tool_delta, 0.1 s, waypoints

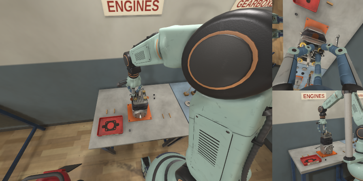R -15 480 388, -1 100 0, 5 0 100, 25, tips 0 -19 146, 17 10 147, -20 13 147. Base. Head -8 50. Camera 744, 0 77 64, 100 0 0

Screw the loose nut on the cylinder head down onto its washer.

R497512499500500500498t500500500i500500501m500497500 B500500500 E501497
